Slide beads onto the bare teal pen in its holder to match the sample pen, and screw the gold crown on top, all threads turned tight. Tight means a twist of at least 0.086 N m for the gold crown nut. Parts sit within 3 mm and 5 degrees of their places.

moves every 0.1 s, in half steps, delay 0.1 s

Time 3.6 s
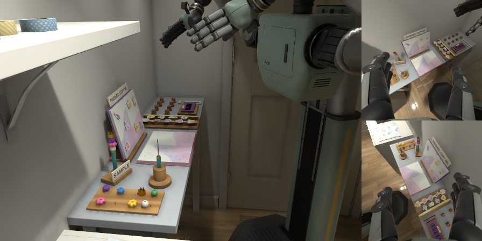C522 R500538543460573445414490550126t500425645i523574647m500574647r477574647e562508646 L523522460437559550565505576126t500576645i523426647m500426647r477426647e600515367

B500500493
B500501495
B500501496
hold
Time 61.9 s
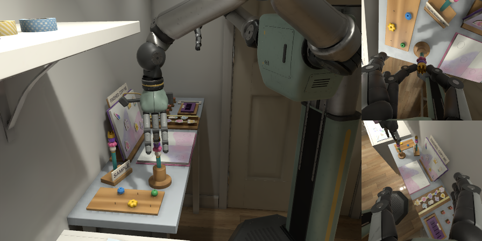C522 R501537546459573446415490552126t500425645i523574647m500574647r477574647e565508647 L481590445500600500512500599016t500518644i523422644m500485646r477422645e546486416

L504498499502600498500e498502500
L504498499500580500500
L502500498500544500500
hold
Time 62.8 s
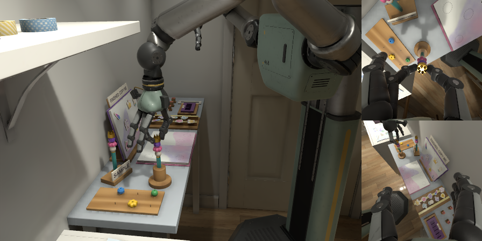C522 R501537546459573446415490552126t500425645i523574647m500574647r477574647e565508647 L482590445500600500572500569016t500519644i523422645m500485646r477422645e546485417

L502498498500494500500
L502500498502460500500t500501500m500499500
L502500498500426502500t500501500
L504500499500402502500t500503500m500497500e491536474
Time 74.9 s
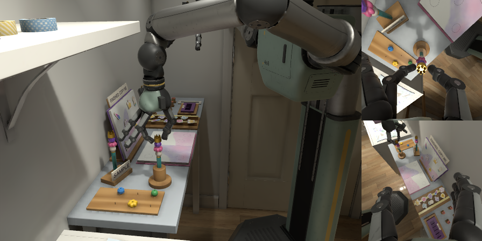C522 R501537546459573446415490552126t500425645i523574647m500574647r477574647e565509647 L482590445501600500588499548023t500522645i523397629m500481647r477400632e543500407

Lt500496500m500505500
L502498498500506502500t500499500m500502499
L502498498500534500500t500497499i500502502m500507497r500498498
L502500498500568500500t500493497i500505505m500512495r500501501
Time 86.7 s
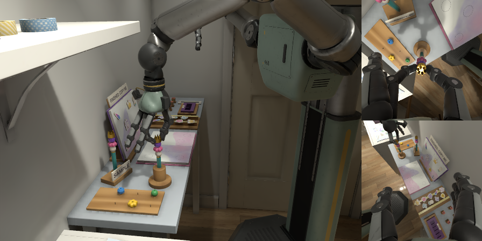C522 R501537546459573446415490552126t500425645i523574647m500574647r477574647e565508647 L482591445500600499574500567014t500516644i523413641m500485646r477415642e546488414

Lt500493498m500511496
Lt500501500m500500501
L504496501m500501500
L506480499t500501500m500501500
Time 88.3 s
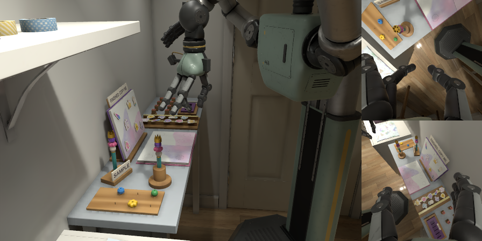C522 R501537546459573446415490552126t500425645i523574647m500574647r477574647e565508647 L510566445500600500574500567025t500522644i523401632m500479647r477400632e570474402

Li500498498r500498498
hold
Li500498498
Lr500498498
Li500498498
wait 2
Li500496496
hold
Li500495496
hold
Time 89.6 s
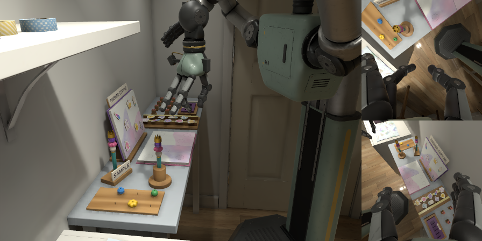C522 R501537546459573446415490552126t500425645i523574647m500574647r477574647e565508647 L510566445500600500574500567025t500522644i523402633m500479647r477399631e570474402

Li500496496
done
